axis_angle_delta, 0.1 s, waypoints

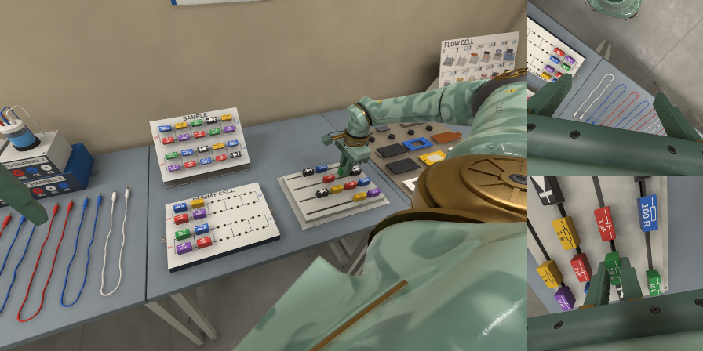R 299 -625 62, -1 -1 -100, 90 -43 0, 16. L 340 76 414, 0 0 -100, 0 100 0, 110. Base. Head -44 46. Camera 94 -56 596, 50 -48 -72, -69 -72 0

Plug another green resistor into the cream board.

right position: 1.4 2.4 2.8; rotation: 0.49 -0.35 0.80 0.7; gripper: 0.0
left position: -0.1 0.0 -0.1
base: 0.0 0.0 0.0
head: 0.1 0.0
